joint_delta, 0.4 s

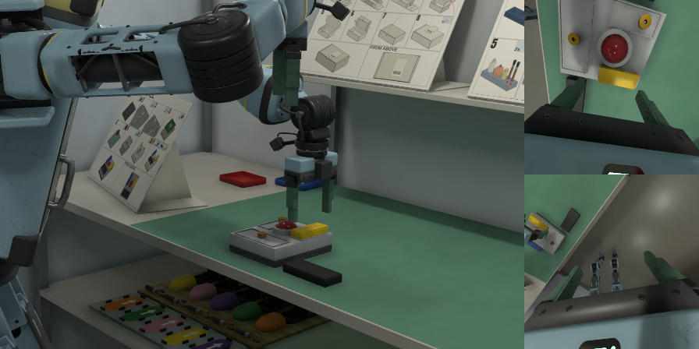R joints 108 35 -68 102 -82 113 -111, 445 -167 1172, 0 0 -100, 0 -100 0, 110. L joints 94 24 -97 71 -96 76 -6, 561 156 879, 1 1 -100, 82 57 1, 91. Torso joints 485. Base. Camera 214 -1504 1362, 14 96 -23, 99 -14 2

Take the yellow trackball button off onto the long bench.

R500500500500500500501500 L486508497484496487478500 B500500500
